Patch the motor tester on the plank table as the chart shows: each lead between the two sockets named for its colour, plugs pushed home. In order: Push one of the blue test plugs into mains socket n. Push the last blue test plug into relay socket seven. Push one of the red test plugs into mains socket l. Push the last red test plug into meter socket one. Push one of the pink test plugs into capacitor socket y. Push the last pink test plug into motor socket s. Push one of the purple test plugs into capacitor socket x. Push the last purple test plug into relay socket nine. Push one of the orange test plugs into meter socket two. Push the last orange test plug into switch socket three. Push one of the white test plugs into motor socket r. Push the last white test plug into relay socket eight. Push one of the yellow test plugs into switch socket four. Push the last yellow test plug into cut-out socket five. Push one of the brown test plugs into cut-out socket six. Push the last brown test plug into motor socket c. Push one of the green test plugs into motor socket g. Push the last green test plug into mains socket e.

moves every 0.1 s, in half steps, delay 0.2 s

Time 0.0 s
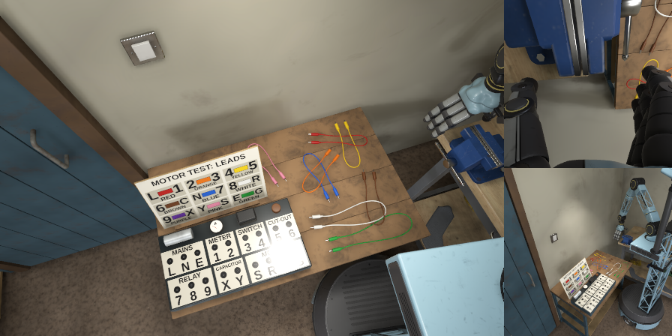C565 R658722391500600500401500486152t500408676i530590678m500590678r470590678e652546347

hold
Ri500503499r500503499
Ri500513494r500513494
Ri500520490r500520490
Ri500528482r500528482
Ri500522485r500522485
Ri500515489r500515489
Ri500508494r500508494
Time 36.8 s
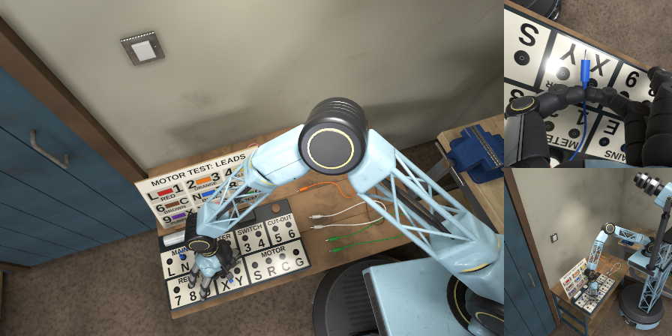C565 R462773283510596473419492441000t500484657i530597675m500503660r470606670e534626326

R502460499r500492504
R499480498
R500492500i500501500
hold
hold
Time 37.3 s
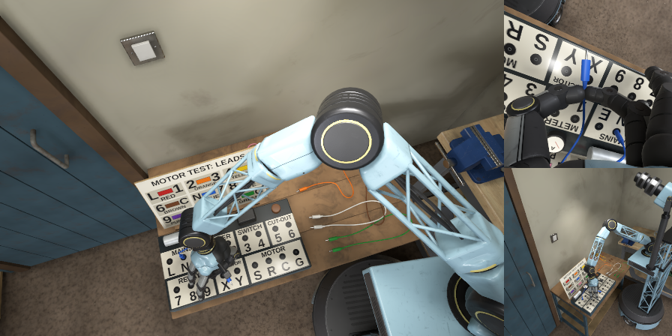C565 R462762283511596473419493441000t500484658i530593676m500504661r470595676e538618325

hold
R490484499506504499500t500506497m500491494
R480466498515510498500m500492494
R465440493528516500500t500505497e490444425
R455420494538522501500t500506497m500491494e486436403
R445410493545526501500m500490494e486446403
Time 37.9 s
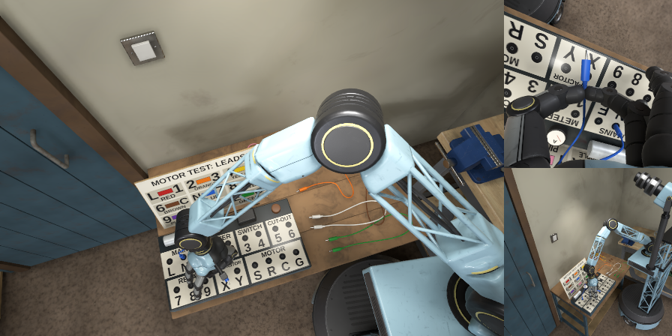C565 R460758283511597478417496444000t500484658i530595676m500504661r470594676e537614320

R438412493549528503500t500507496m500489493e481470418
R432436496552532506500e467500426
R429470494556534511500e449530426
R429504491555532514500e435554427
R435534492551526516500e430566418
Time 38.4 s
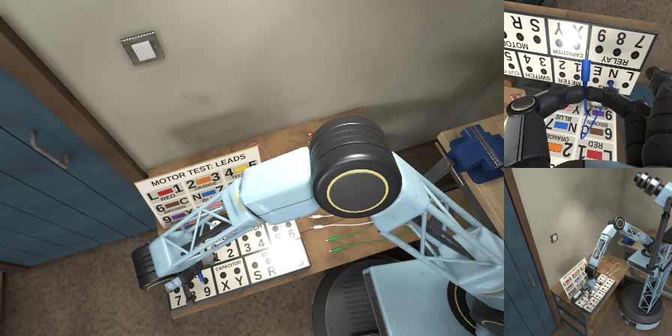C565 R445737283508598516406513469000t500484658i530595676m500504661r470594677e532604298

R440552494548524518500e432574406
R445564491545522517500
R451574485540518516500
R463576480530512515500
R481568476517504509500
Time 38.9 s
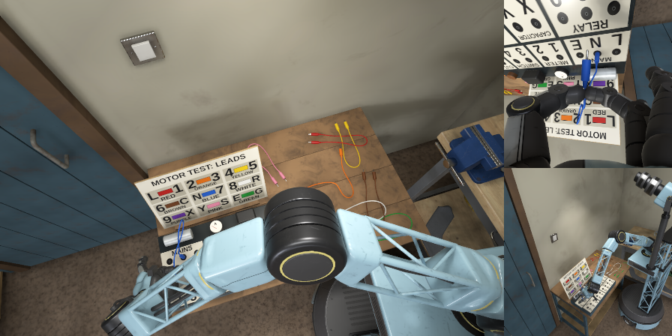C565 R427745282506583556400507500000t500484658i530595676m500504661r470594676e514623276

R494552478508500505500
R500534484t500506497m500491494
R500518488t500504498m500493496
Ri500502499m500494496r500503499
R500502500i500505498r500505498
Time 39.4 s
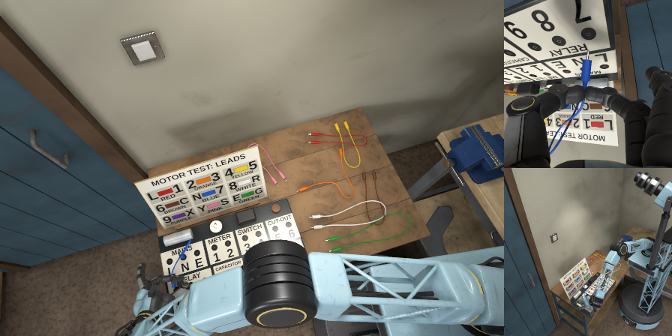C565 R422761277504574567400500506000t500484658i530595676m500504661r470594676e506639262

R501500502i500506497r500506497
hold
Ri500503498r500503498
Ri500502499r500502499
Ri500502499
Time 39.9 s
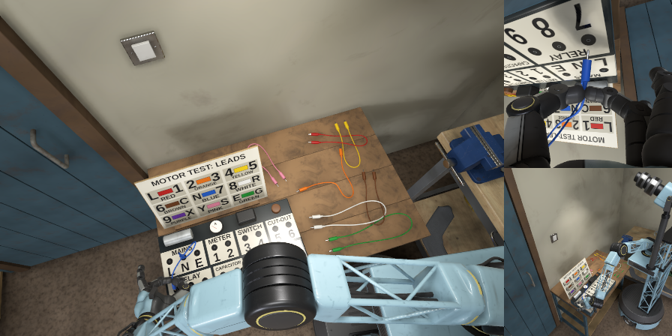C565 R422762276504574567400500506000t500484658i530600674m500504661r470600674e506640262

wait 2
R501506502
R501514502
R501518502
R501518502
R501516502e495516508
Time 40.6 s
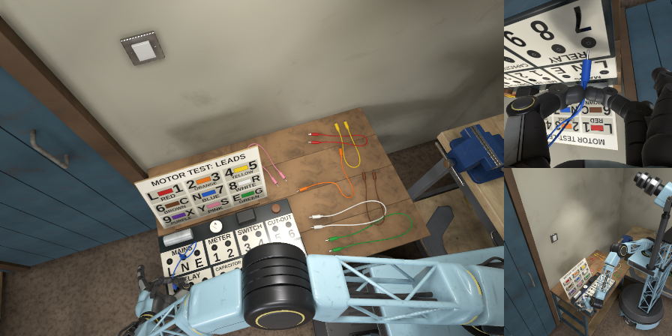C565 R422764277504574567400500506000t500484658i530602673m500504661r470602673e505641262

R501514502e497512507
R501508495
R500500484
R498496480
R497500479i500498501m500493496r500498501
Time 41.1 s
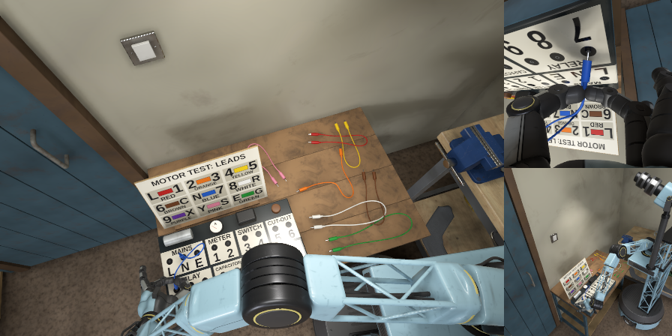C565 R422767276504574567400500506000t500484658i530602673m500504661r470602673e504644262

R497502476t500505498i500496502m500492495r500496502
R498504478t500506497i500495503m500491494r500495502
R500510484i500495502m500490494r500495502
R500514493t500507497i500496502m500489493
Rr500498501
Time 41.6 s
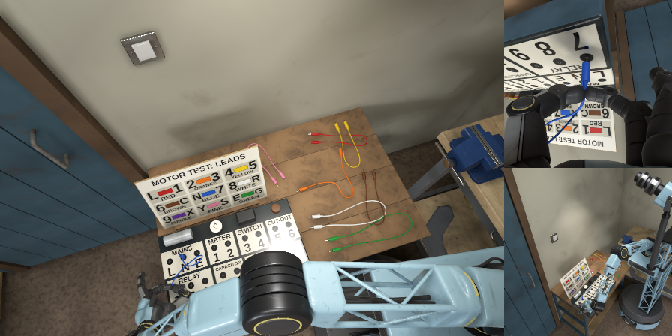C565 R421766271504574567400500506000t500484658i530598675m500504661r470598675e504645259

hold
hold
hold
hold
R502512499
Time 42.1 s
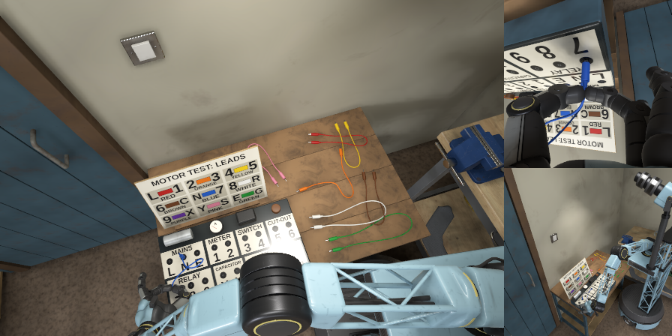C565 R421767271504574567400500506000t500484658i530595676m500504661r470595676e504645259

R500518500
R501524502
R502530503
R503524505
R501524506
hold
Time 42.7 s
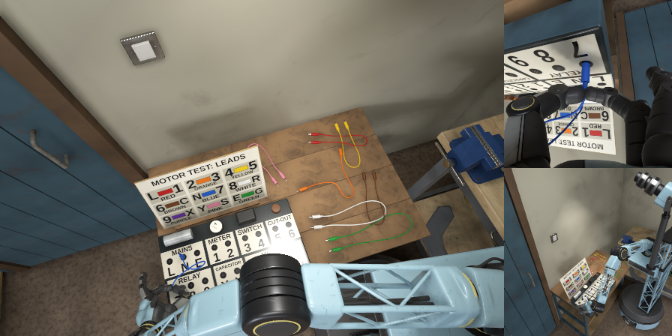C565 R421769271504574567400500506000t500484657i530595676m500504660r470595676e504647258

hold
hold
R503520505i500499500r500499500
R503518505t500505499i500504498m500493496r500504498
R503514505t500499500i500516491m500504499r500515492
R501508506t500493501i500522487m500514500r500523487
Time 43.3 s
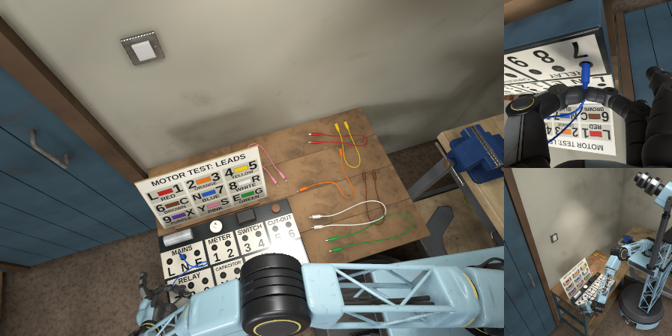C565 R421769271504574567400500506000t500484657i530595676m500505659r470595676e504647259

R500502504t500492502i500520487m500516501r500521487
R501492502t500491502i500515490m500517502r500516489
R501476490t500495501i500510492m500508501r500510492
R502464476t500498500i500507495m500502500
R508450458m500499500e508470490
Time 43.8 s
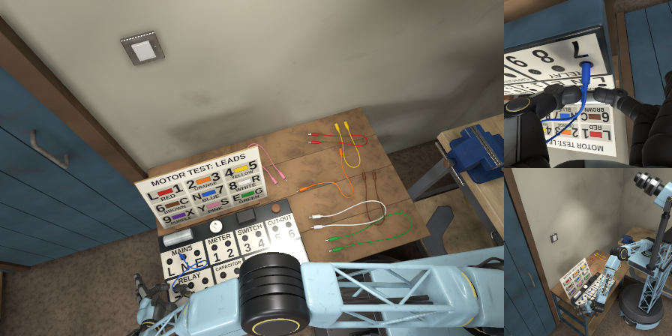C565 R421769272504574567400500506018t500478658i530618662m500519660r470619662e504646259

R518438448
R528432453499498498500
R537434468498496497500
R549442501494492494500
R557450533490488492500
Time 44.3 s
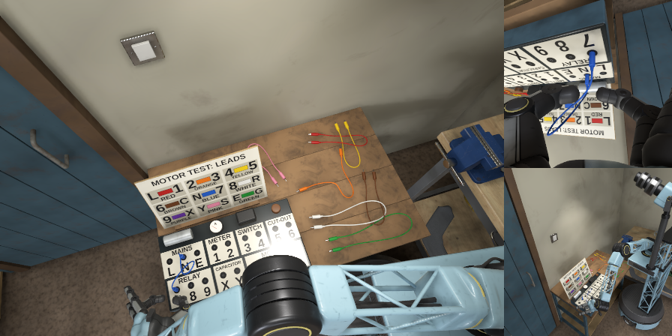C565 R424755261503574567400500505023t500476658i530625657m500522660r470625657e507635256

R565458566488484491500
R574464589487482489500e556410590
R580466602487480489500e566412598
R581468608487478489500
R580470606487478489500
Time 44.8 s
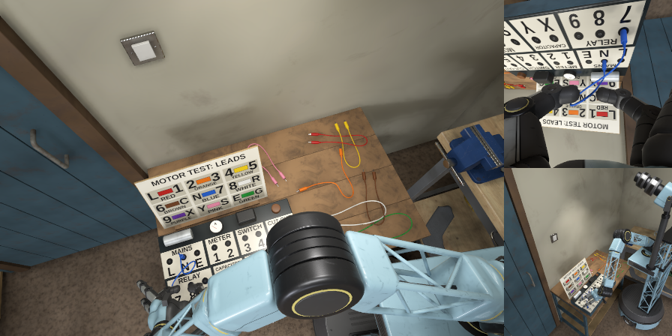C565 R441742272500580560401506491023t500476658i530625657m500522660r470625657e519611270

R580470606487478489500
R577470605488478491500
R575470602486478492500
R575470597489478493500
R573470598489480493500
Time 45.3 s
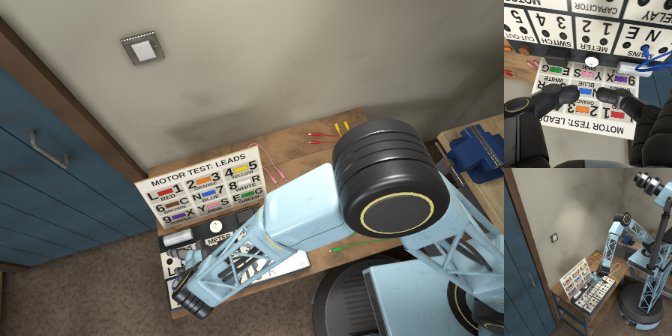C565 R462734300494586550406512468023t500476658i530625657m500522660r470625657e542590291

R570472593490480495500
R566474591491480496500
R566476586491480496500e574462511
R565476585491480496500e566462489
R564474583492480495500e559466486
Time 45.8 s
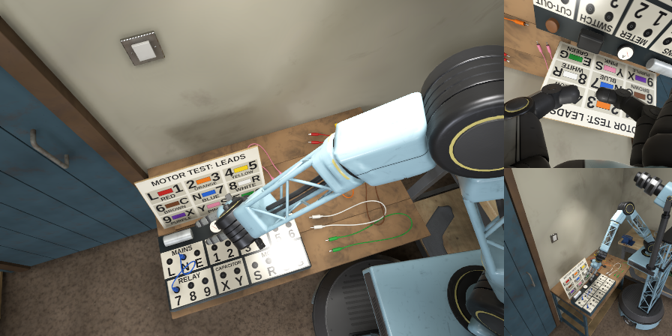C565 R482726325489591539416512448023t500476658i530625657m500522660r470625657e567577304

R560476581493480497500e551474492
R556478578492482498500e547480500
R556480574493482497500e546486507
R553480573495482499500e545488513
R555480572495482499500e545492517
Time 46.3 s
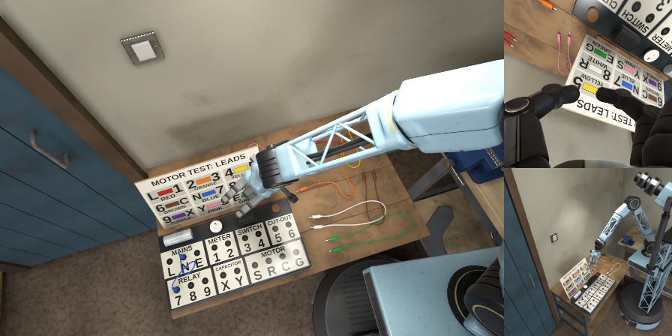C565 R499720347485595529427509432023t500476658i530625657m500522660r470625657e583568302

R555482572495482499500e544494523
R555490572493480500500e540500527
R555498577494480501500e533504532
R556508578496480500500e528512539
R562522580496480500500e525520550
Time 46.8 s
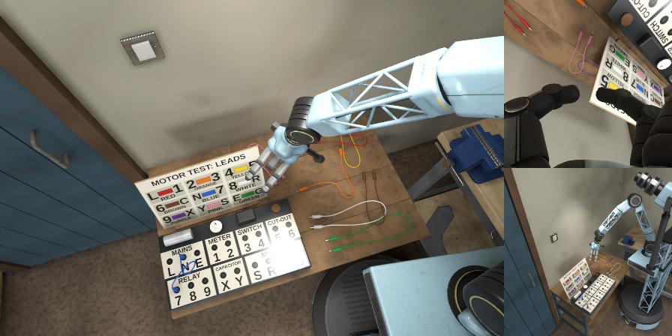C565 R514716366481596520440505420023t500476658i530625657m500522660r470625657e595566307

R562542580494480501500e527530568
R558560577494480501500e533542585
R552576571497482502500
R547592563497484502500
R545602559497484502500
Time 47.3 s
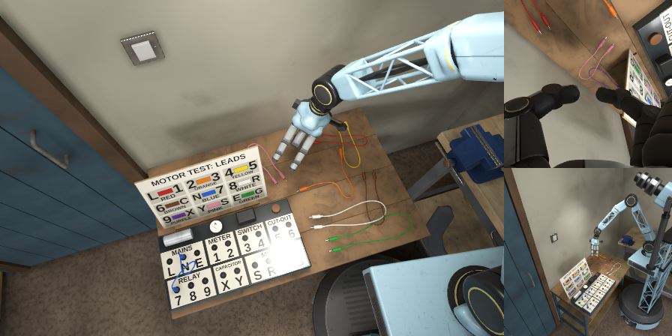C565 R530724387477597510456499410023t500476658i530625657m500522660r470625657e603573324

R544610558497486502500
R546612557498486504500
R543612556498486504500
R541604553498486504500
R537592546499488503500
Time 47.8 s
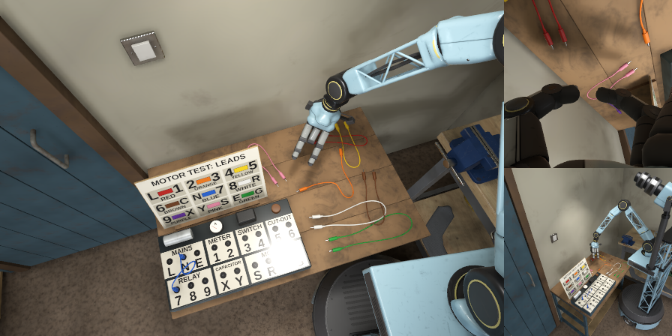C565 R543752403474597503471495405023t500476658i530625657m500522660r470625657e614595351

R529570536499492503500
R517546525501496502500
R509524511501498502500
R504508502
hold
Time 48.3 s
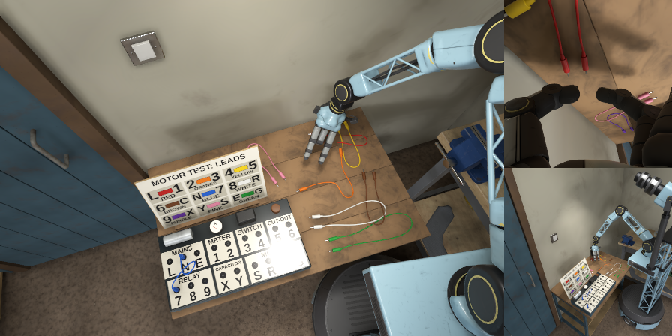C565 R551774414472596498480492402023t500476658i530625657m500522660r470625657e623617367

hold
hold
R506508499500496500500
R515522498500492500500
R527540498500486500500
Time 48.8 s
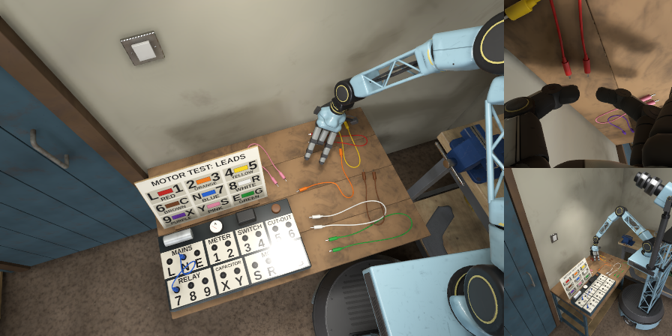C565 R552775415471596498481492402023t500476658i530625657m500522660r470625657e624618368

R533554497500482500500
R530558496500484500500
R521552497500490500500t500502500m500499500
R509538499t500505500m500495500
R503526501
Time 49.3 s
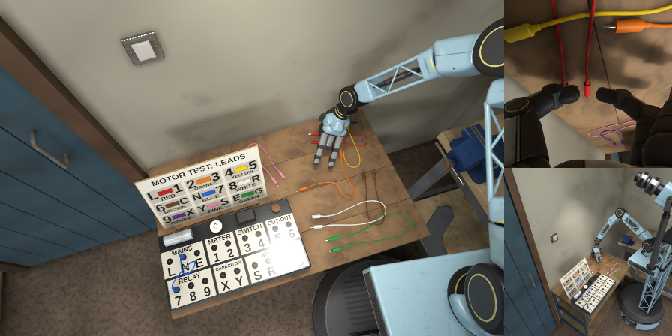C565 R559787414472596494493492401023t500476658i530625657m500522660r470625657e630627372

R500514500t500504500m500495500
Rt500503501m500495500
Rm500495500
Rt500502501m500495500
Rt500503501m500495500
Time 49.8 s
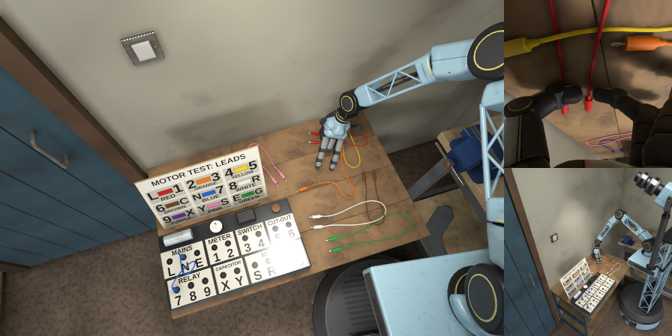C565 R560792414472596495495493400012t500481657i530625657m500516660r470625657e630631374

Rt500503501m500495500
R501506495t500503501m500495500
Rt500503501m500495500
Rt500504501m500495500
Rm500495500
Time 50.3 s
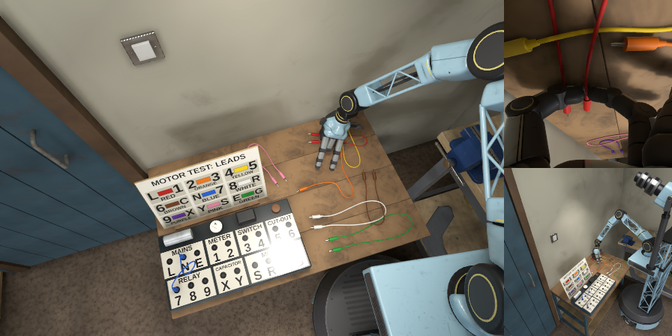C565 R560792414472596495495493400002t500483657i530625657m500509660r470625657e630631374

Rt500504501
Rt500504498i500497502m500492495r500498501
R500502496t500509495i500493506m500485490r500495504
R500492496t500513492i500493506m500478485r500493506
R500470496i500492506m500479485r500492506
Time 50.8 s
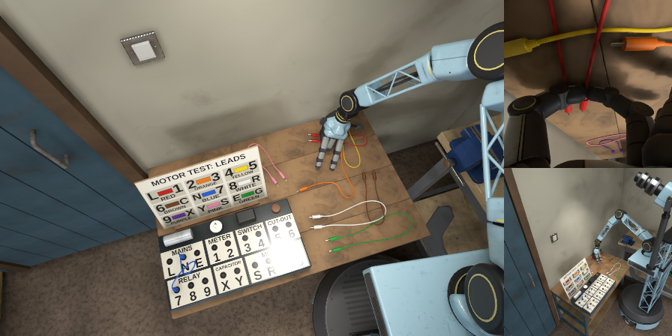C565 R560792414472596495495493400000t500485658i530624657m500506661r470624657e630631374

R501448497t500510495i500492506m500483489r500492506
R500438500t500506497i500492506m500489493r500492506
R500438500i500492505r500492505e503454477
R500454500i500492505m500489493r500492505e499464482
R498472501500498500500i500492505r500492505e501480490
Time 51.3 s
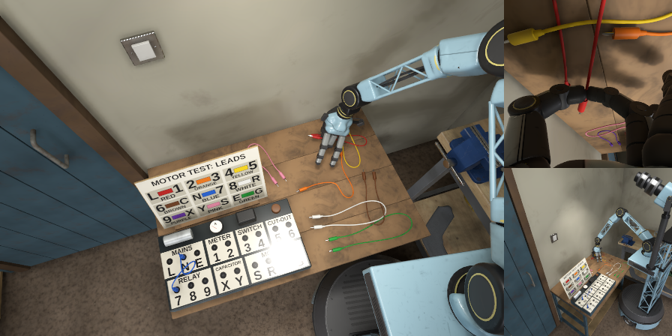C565 R560782414472596494495493400000t500486658i530613666m500506661r470614666e632624371

R500488500i500492505r500492505e503494498
Ri500492504r500492505e503500501
Rr500492504
hold
Ri500496502
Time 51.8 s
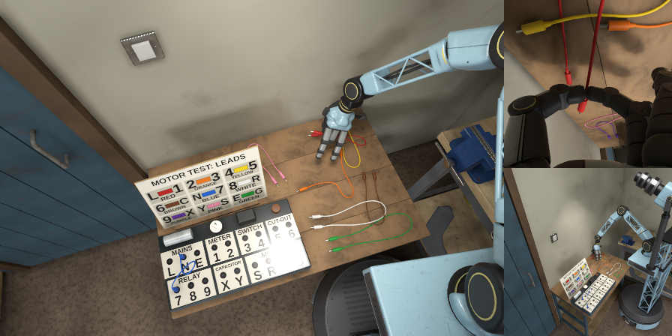C565 R560775414472596494496493400000t500485658i530601674m500506661r470602673e632619368

Rr500497501
R500492500t500506497i500497501m500490494
R501480497t500505498m500491495
R503456493m500492495
R507428491t500504498
